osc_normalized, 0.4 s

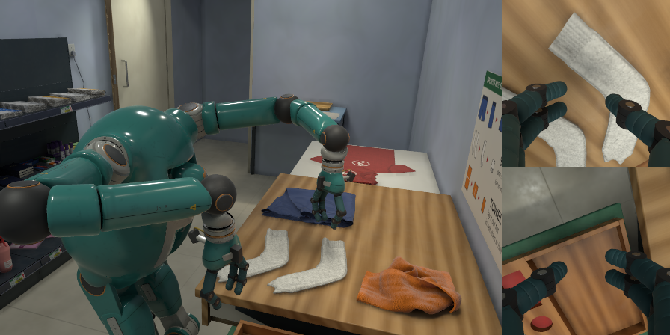R 380 -317 958, 3 13 -99, 29 95 14, 37, tips 0 -28 145, 12 27 146, -12 27 146. L 538 75 970, 1 -2 -100, 71 -71 2, 38, tips 0 28 146, 12 -27 147, -12 -27 147. Base. Camera 623 -973 1476, -27 91 -33, 96 29 3

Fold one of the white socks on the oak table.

[0.172, 0.432, -0.069, -0.038, 0.022, -0.266, 0.41, 0.000, 0.000, 0.000, 0.000, 0.000, 0.000, 0.000, 0.000, 0.000, 0.046, 0.156, -0.084, -0.019, -0.019, -0.384, 0.40, 0.000, 0.000, 0.000, 0.000, 0.000, 0.000, 0.000, 0.000, 0.000, 0.000, 0.000, 0.000]
